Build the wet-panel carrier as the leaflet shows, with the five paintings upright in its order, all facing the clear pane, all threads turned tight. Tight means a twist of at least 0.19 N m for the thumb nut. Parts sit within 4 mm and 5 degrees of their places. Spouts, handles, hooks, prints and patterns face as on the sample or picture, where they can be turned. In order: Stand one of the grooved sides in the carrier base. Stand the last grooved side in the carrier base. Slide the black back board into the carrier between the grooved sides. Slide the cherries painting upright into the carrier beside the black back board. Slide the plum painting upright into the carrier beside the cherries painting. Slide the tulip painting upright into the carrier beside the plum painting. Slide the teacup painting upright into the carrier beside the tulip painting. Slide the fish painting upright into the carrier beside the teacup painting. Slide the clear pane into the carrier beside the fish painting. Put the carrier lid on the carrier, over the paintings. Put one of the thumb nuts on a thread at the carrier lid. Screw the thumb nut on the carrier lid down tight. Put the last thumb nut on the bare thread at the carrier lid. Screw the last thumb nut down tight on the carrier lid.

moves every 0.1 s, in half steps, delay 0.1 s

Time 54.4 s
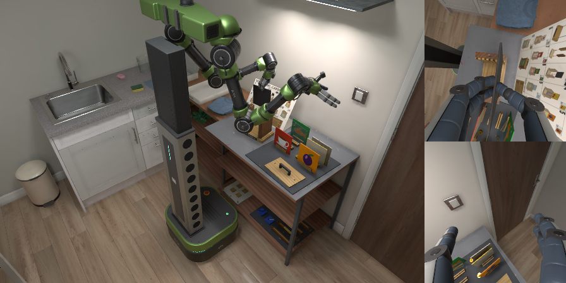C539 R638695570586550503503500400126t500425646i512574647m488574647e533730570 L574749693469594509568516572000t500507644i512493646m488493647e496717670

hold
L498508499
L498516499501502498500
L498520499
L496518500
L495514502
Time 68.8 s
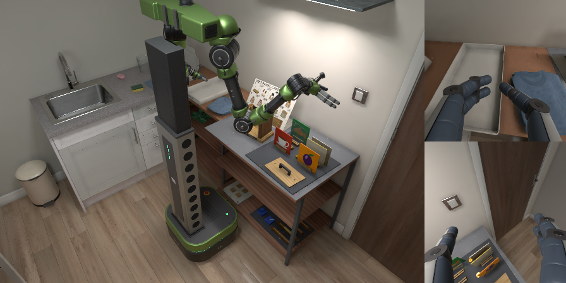C539 R635695565587550500500500400126t500425646i512574647m488574647e531730567 L478783797557564552562509422013t500516645i512485647m488485647e441729697

B490502456
B488503447
B487504438
B485505430
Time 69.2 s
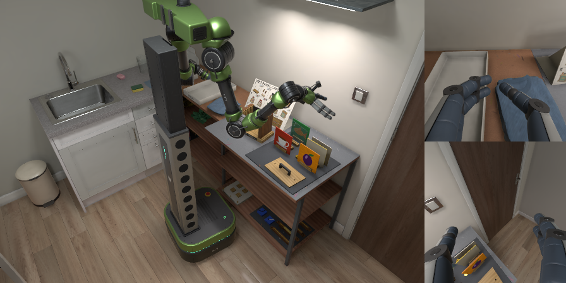C539 R622695536586550487485500401126t500425646i512574647m488574647e519730555 L501783790564564543549509413013t500516645i512485647m488485647e450729697

B484505425
B484505422
B484505420
B483505419
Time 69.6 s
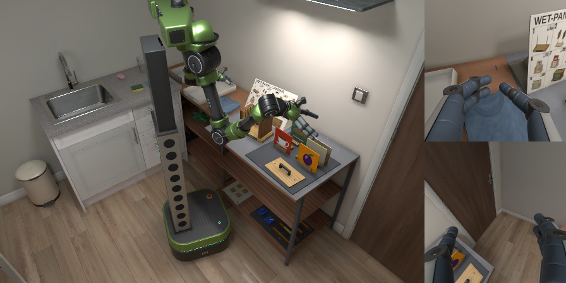C539 R594695500580550468463500407126t500425646i512574647m488574647e498730541 L534783774572564527528509404013t500516645i512485647m488485647e463729695

B483505421
B484505425
B485505430
B487504436
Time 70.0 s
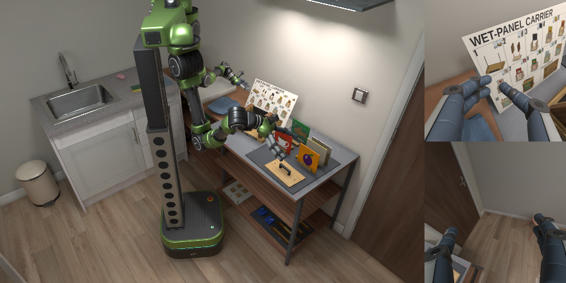C539 R558695470571550451443500418126t500425646i512574647m488574647e475730532 L561783751576564511506509401013t500516645i512485647m488485647e475729690

B489503444
B491503454
B492502465
B495501476
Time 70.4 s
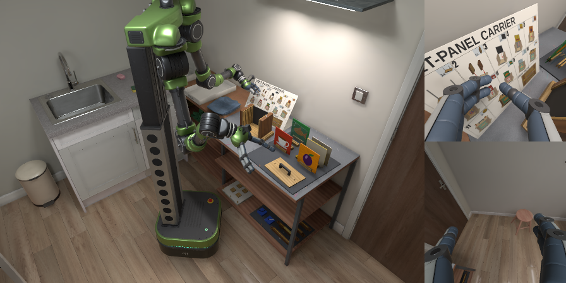C539 R534695456564550441432500426126t500425646i512574647m488574647e460730529 L576783734577564500492509401013t500516645i512485647m488485647e482729686

B497500487
B499501493
B499503489
B499505478
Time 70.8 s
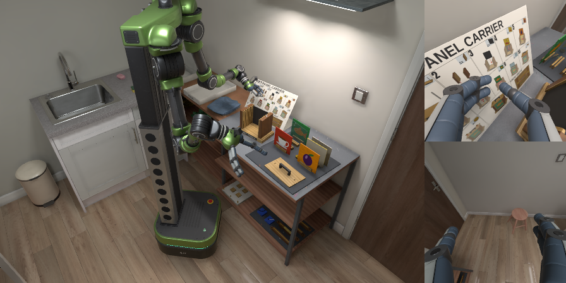C539 R528695453561550439430500429126t500425646i512574647m488574647e456730529 L580783729577564497489509401013t500516645i512485647m488485647e483729685

B499508465
B498510455
B498512445
B497514437
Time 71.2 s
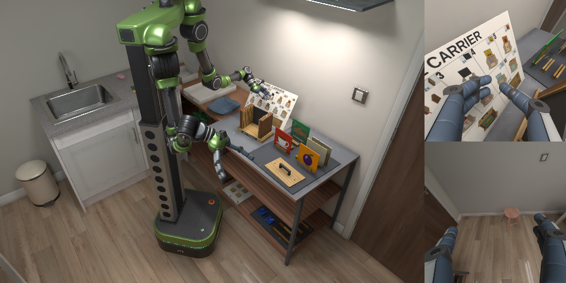C539 R511695448555550433423500437126t500425646i512574647m488574647e449730530 L591783717576564489478509403013t500516645i512485647m488485647e489729683

B498516430
B497517425
B497517421
B497518420
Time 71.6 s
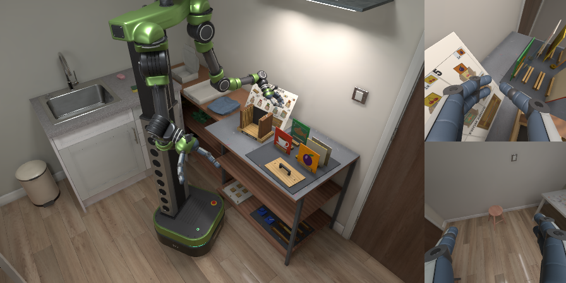C539 R470695443537550422410500457126t500425646i512574647m488574647e428730538 L612783684571564471456509411013t500516645i512485647m488485647e507729675

B498518420
B498517422
B497516425
B497515431
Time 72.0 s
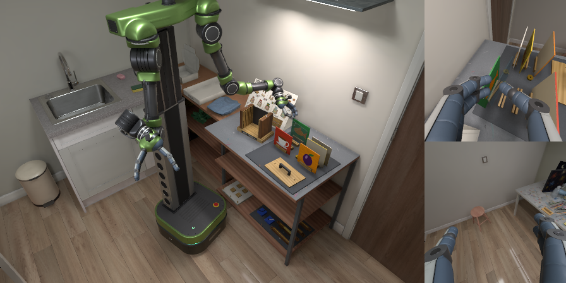C539 R431695446518550415402500479126t500425646i512574647m488574647e412730549 L625783649563564455436509423013t500516645i512485647m488485647e520729664

B498514438
B498512446
B498510456
B498507467
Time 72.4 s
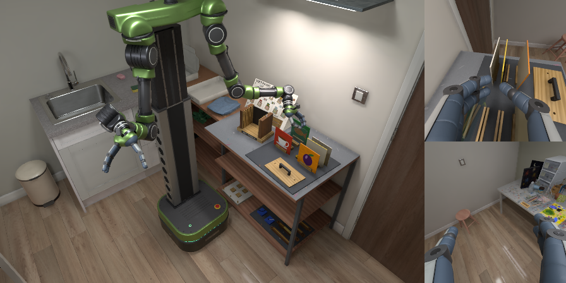C539 R404695455504550414400500495126t500425646i512574647m488574647e402730558 L629783623555564446425509435013t500516645i512485647m488485647e528729655

B499505478
B500502489
hold
hold
